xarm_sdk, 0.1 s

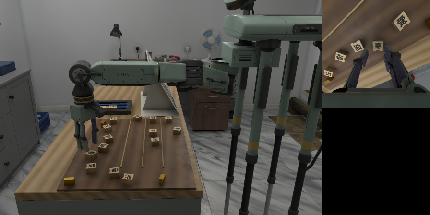R 767 372 68, -1 0 -100, 56 83 -1, 42. Base. Camera 519 1206 508, 0 -94 -35, -100 0 0
arm.set_servo_cartesian([766.7, 371.7, 68.3, -179.7, -0.2, 145.9])
arm.set_gripper_position(298)
base.move(0.0, 0.0, 0.0)

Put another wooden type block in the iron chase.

arm.set_servo_cartesian([766.6, 377.8, 62.3, -180.0, -0.3, 145.9])
base.move(-0.1, 0.1, 0.0)
